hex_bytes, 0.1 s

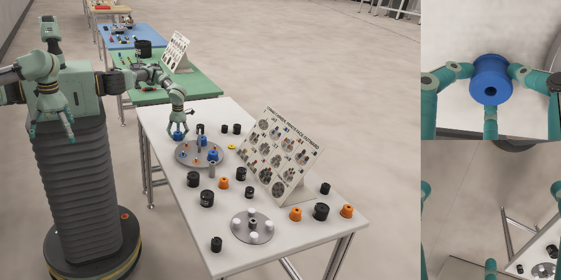R -498 545 918, 0 100 0, 93 0 37, 142, tips 0 -82 147, 71 41 147, -71 41 147. L -134 838 1434, 0 100 0, 89 0 -45, 45, tips 0 31 146, 26 -15 147, -26 -16 147. Base. Camera 866, 3 52 86, 100 -5 0

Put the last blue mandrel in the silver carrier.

8008008008008008000008008008008008008008008008007F68017EB800800800CE48007C27DE7AF82A7D684E8277D1800800800
